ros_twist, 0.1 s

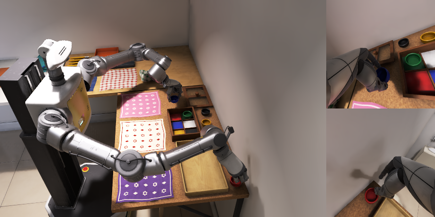R 877 -274 872, 29 18 -94, 53 -85 0, 17, tips 15 27 134, 17 73 135, 7 47 81, -11 43 71. L 580 280 861, 0 -1 -100, -81 -58 0, 29, tips 13 -17 134, 16 -76 136, 7 -48 68, -11 -46 60. Base. Camera 641 -988 1805, -8 78 -63, 100 8 -4

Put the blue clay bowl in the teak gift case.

right_twist: {linear: {x: 0.000, y: 0.000, z: 0.000}, angular: {x: 0.00, y: 0.00, z: 0.00}}
right_gripper: {position: 0.017}
right_thumb: {thumb_x: 0.000, thumb_y: 0.000, thumb_z: 0.000}
right_index: {index_x: 0.000, index_y: 0.000, index_z: 0.000}
right_middle: {middle_x: 0.000, middle_y: 0.000, middle_z: 0.000}
right_ring: {ring_x: 0.000, ring_y: 0.000, ring_z: 0.000}
left_twist: {linear: {x: 0.017, y: -0.140, z: 0.025}, angular: {x: 0.03, y: 0.05, z: 0.42}}
left_gripper: {position: 0.014}
left_thumb: {thumb_x: 0.000, thumb_y: 0.000, thumb_z: 0.000}
left_index: {index_x: 0.000, index_y: 0.000, index_z: 0.000}
left_middle: {middle_x: 0.000, middle_y: 0.000, middle_z: 0.000}
left_ring: {ring_x: 0.000, ring_y: 0.000, ring_z: 0.000}
cmd_vel: {linear: {x: 0.000, y: 0.000}, angular: {z: 0.00}}
